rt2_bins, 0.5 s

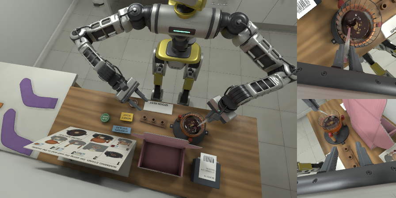R 439 -121 248, 29 73 -61, 93 -37 0, 42. L 424 200 178, 18 -21 -96, -74 -67 1, 12. Base. Camera 675 0 889, -38 -14 -91, -21 98 -6

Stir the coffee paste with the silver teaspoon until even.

0 128 128 128 128 128 128 158 102 128 146 172 167 132 255 128 128 128
